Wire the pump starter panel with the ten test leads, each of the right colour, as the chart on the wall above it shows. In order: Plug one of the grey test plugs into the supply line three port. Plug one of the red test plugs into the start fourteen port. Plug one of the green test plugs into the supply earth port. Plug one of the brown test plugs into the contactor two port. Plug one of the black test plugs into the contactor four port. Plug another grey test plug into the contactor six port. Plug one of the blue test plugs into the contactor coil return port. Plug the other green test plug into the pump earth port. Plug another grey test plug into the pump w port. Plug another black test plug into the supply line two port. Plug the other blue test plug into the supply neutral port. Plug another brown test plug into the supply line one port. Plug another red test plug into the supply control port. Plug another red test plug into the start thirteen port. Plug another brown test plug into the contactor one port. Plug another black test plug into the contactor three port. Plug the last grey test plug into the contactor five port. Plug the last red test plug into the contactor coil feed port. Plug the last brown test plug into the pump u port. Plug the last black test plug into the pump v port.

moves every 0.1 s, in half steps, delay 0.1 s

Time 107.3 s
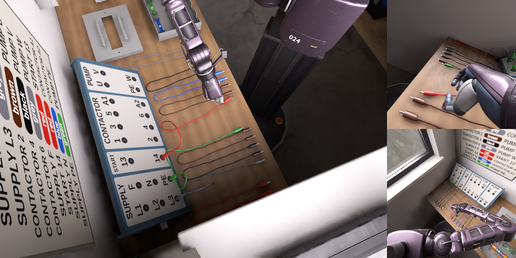C570 R539717364533591524527516405011t514523590i514556591m505536562r492534556l482532550e492642428

R522526522517494482500
hold
hold
hold
R498526513
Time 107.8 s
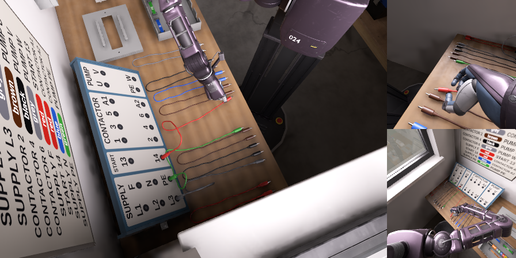C570 R543721369541584535532522408011t514523590i514556591m505536562r492534556l482532550e491644424

R498552525
R498562528
R500552519
R501542510
R504532505e502520497
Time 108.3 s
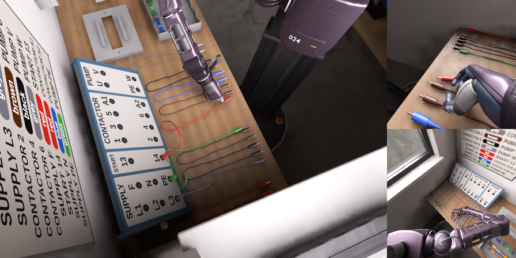C570 R542733373541584535532522408011t514523590i514556591m505536562r492534556l482532550e491647423

R510518499
R518506498
R528500497
R532500499
R533500505
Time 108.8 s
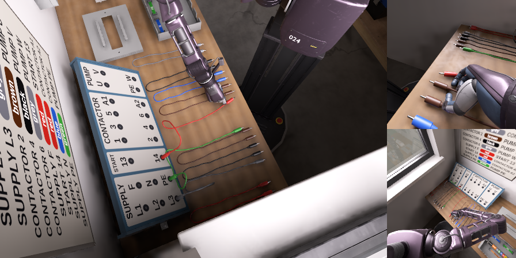C570 R545736374541584535532522408011t514523590i514556591m505536562r492534556l482532550e492650420

R528500509
R518500509t501505499i501495499m500500499r500500499l500500499
R507502504t501511496i502489495m500500497r500500497l501500498
Rt502517493i503485492
Rt499497502i499503502m500500501r500500501l500500501
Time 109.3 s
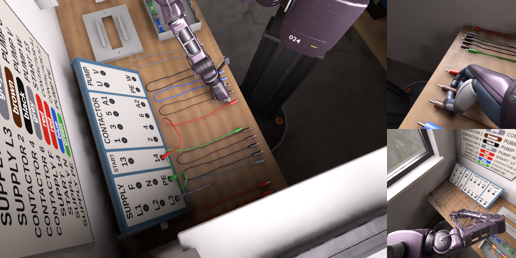C570 R550737375541585535532522408003t515528589i515550590m505536560r492534554l482532549e492652420

Ri499504503
Rt499497501i499501502
Rt500499500i500501500
Ri499500500
Rt501504498i501496498r500500499
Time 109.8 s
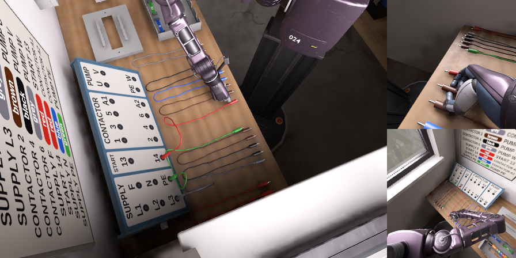C570 R549737375541585534532522408006t514526590i515552591m505536562r492534556l482532550e492652420

Rt501510496i502491496m500500498r500500498l501501498
Rt502516492i503485492m500500497r500500497
Rt503522486i504480486
Rt503523485i504479484m500500497r500500498l500500498
Rt503524484i505478484r500500498
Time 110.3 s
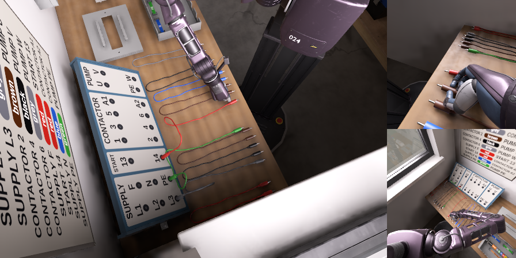C570 R550737375541584535532522408002t515529590i516549591m505536559r492534553l483533548e492652420

Rt503524483m500500497r500500498l500500498
R503502499t503525482r500500498l500500498
Rt503525481m500500497r500500498
hold
R503502499m500500498r500501498l500501498
R501488496
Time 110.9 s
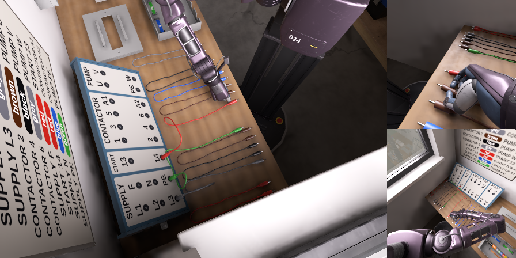C570 R550737375541585534532522408002t515528591i515549591m505536554r492534549l482533545e492651420

R499462487501498503500
R497442476502486511500t503525480i505479483m500501499r500501499l500501499
R496442466502470523500
R494452458502456533500
R494462455501450534500
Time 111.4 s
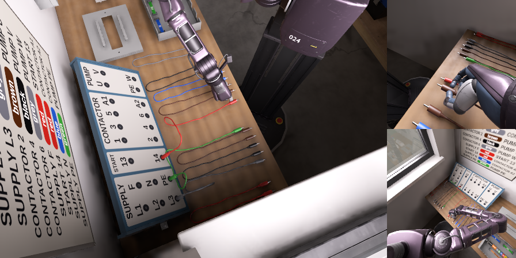C570 R548727370527588540542526413002t515529591i515549591m505537553r492535548l482535543e491648419

R491468456501446534500
R490474457501446532500
R489476459499444531500
R488478461498444528500e510474420
R488480461498444528500
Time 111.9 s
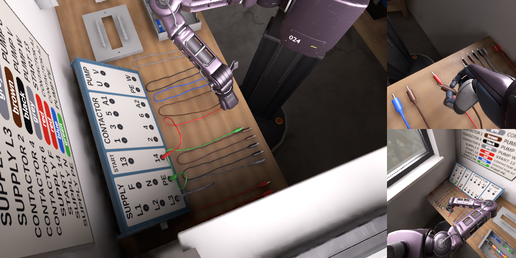C570 R544719360482589542567542439002t515529591i516549591m505537553r492535547l482535543e491645399

R485480461498442525500
R482482462496442521500
R481484463495442518500
R478484464492440516500
R477484463491440513500
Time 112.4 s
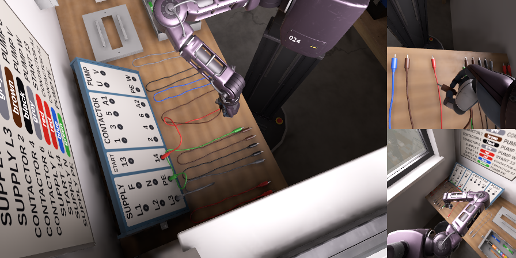C570 R538715349450584521580555475002t515529591i516549591m505537553r492535547l482535543e494639384

R474484463488440511500
R471484464485440509500
R465484465479442506500e490480527
R463484466476444501500
R458484465471446497500
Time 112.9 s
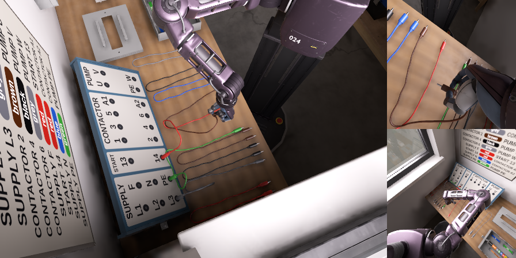C570 R530711339443580481580560509002t515529591i516549591m505537553r492535547l482535543e495635383

R456486469464450496500
R452488471456456495500
R451490472451462494500
R449494476447468494500
R449496479444474494500
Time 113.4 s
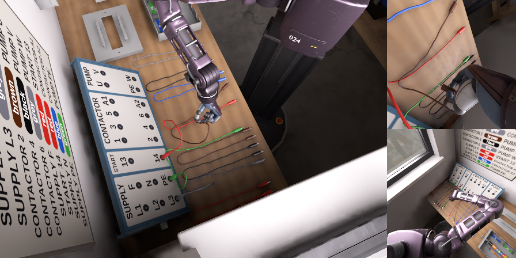C570 R518707330461567436577561518002t515529591i516549591m505537553r492535547l482535543e490636402

R449500483441482495500
R448502485439488498500
R445506485437492501500
R441510487437498504500
R434518488441502506500
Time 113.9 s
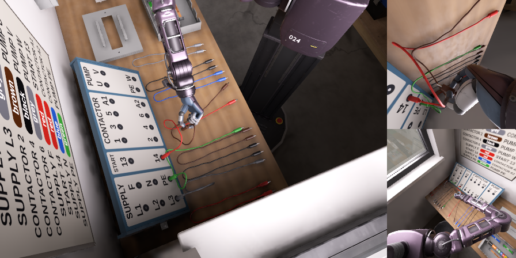C570 R505707324472526408577564495002t515529591i516549591m505537553r492535547l482535543e490641418

R428528489452502507500t504526480i506477482r499501499
R431534488468502505500e501532469
R442536486e502530465
R462528489t504527479i506476481e502524475
R483514493500500500500
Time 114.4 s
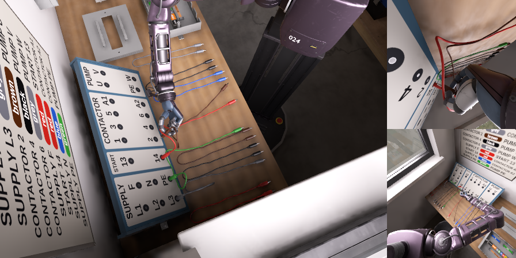C570 R487714321471498404575562476002t515529592i515549592m505537553r491536547l482535543e491649412

hold
hold
hold
hold
hold
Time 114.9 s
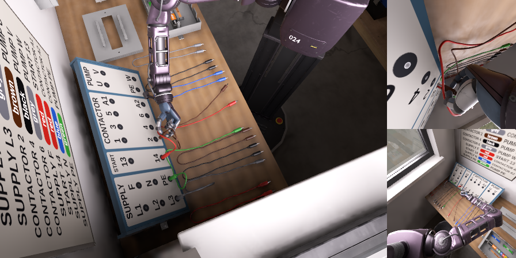C570 R487715321471498404575562476001t515529592i515549592m505537553r491536547l482535543e491649412

hold
hold
R503488502
R504476501
R504470501
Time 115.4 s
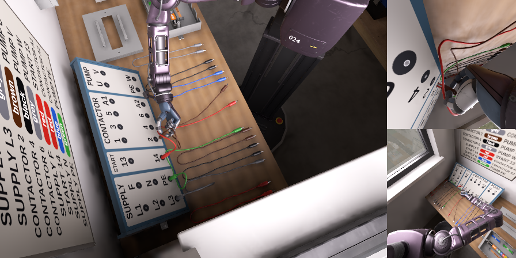C570 R487714321471498404575562476001t515529592i515549592m505537553r491536547l482535543e491649412

R504472501
R504482501
hold
hold
R503498499
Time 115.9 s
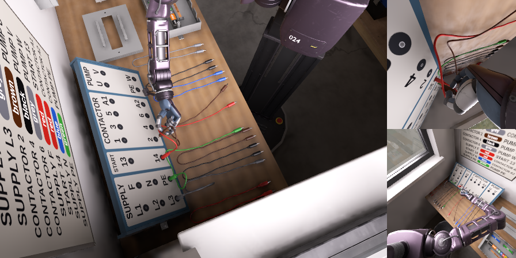C570 R487709321471498404575562476001t515529592i515549592m505537553r491536547l482535543e490647415

hold
R502500501
R500506500
R500510500
R500512500
R500512500
R500512500501502503500
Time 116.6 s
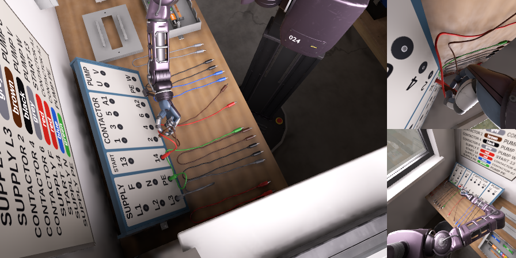C570 R487711321471498404575562476001t515529592i515549592m505537553r491536547l482535543e491647414

R500510500
R500512500
R498510499
R498510499
R500512500
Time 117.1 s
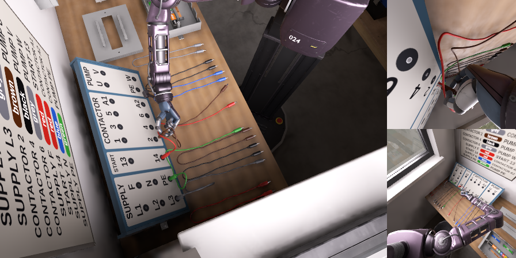C570 R486714321470497405574563475001t515529592i515549592m505537553r491536547l482535543e491649413

R500512500
R498508499
hold
R498502499
R498502499
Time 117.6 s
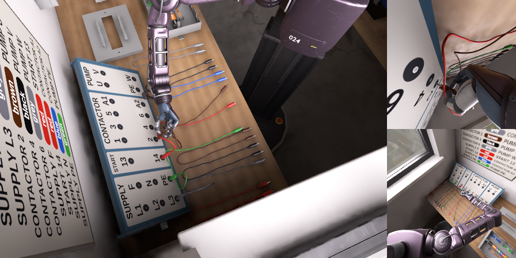C570 R485716321470498405574563475001t515529592i515549592m505537553r491536547l482535543e491651412

R498504499
R503500499
hold
hold
hold
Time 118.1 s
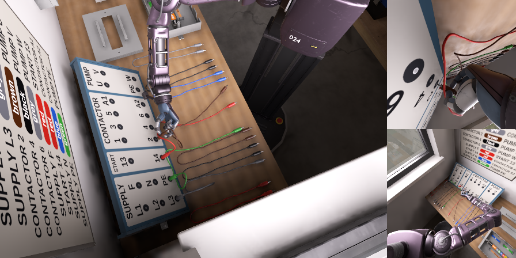C570 R485716321470498405574563475001t515529592i515549592m505537553r491536547l482535543e491651411

hold
hold
hold
hold
hold
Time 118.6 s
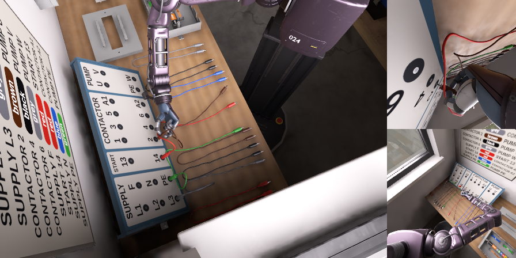C570 R485716321470498405574563475001t515529592i515549592m505537553r491536547l482535543e491651411

hold
hold
hold
hold
hold
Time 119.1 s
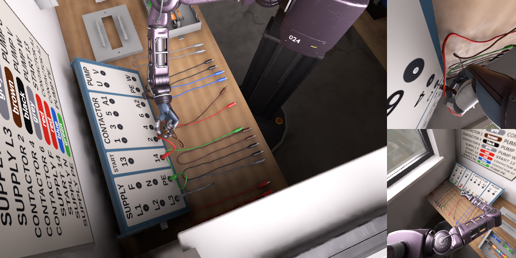C570 R485716321470498405574563475001t515529592i515549592m505537553r491536547l482535543e491651411

hold
hold
hold
hold
hold
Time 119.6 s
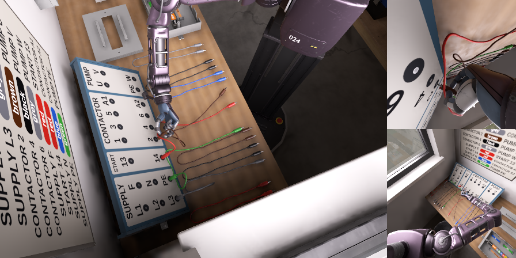C570 R485716321470498405574563475001t515529592i515549592m505537553r491536547l482535543e491651411

hold
hold
hold
hold
hold
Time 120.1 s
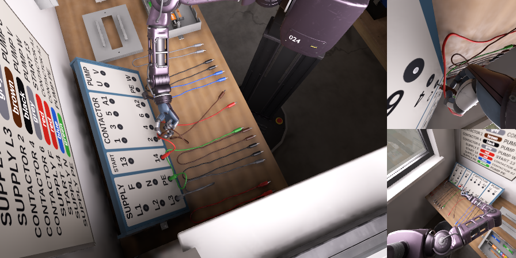C570 R485716321470498405574563475001t515529592i515549592m505537553r491536547l482535543e491651411

hold
hold
hold
R504496501
R506494502
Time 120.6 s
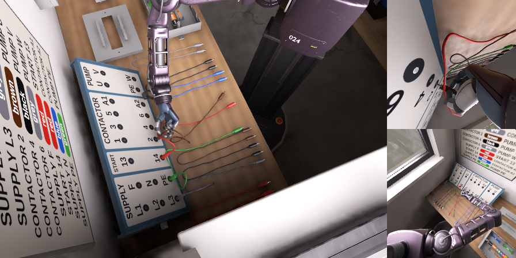C570 R485716321470498405574563475001t515529592i515549592m505537553r491536547l482535543e491651411

R506494499
R505496496498498499500
R503500495
R501502496498498499500
R498502496
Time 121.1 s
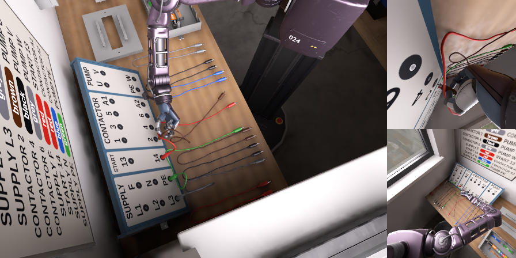C570 R486716320471497404574562475001t515529592i515549592m505537553r491536547l482535543e491651411

R498502499
R498502499
R498504499
hold
R501500498
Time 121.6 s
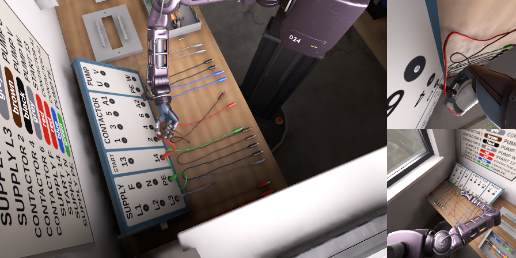C570 R485716320471497404575562475001t515529592i515549592m505537553r491536547l482535543e491651410

hold
hold
hold
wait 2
R502498501
R504496501
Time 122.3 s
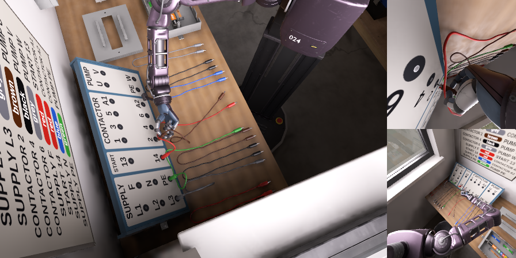C570 R485716320471497404575562475001t515529592i515549592m505537553r491536547l482535543e491651410

R507494500501500498500
R508496498
R507498497501500498500
R502502497
R499502497
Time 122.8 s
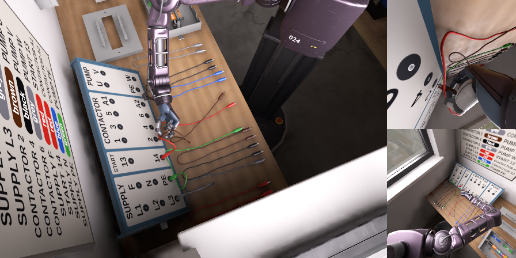C570 R486716320471498404575561476001t515530592i515549592m505537553r491536547l482535543e491651411

R498504499
hold
R500502500
R498504499
R497504498
